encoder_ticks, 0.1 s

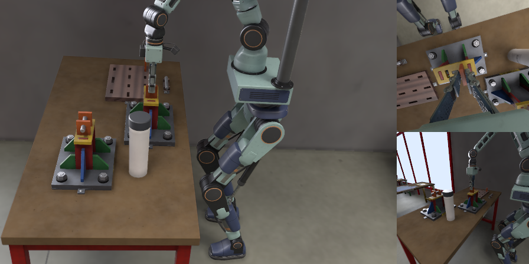R joints 18 26 43 118 -24 45 -141, 427 130 949, 1 0 -100, -1 100 0, 16. Torso joints 363. Base. Camera 456 1716 1839, -12 -82 -56, -99 8 10
2254,2340,2538,3386,1769,2564,443,16,363,0,0,2048

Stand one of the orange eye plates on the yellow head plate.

2252,2341,2537,3386,1768,2563,445,23,363,0,0,2048
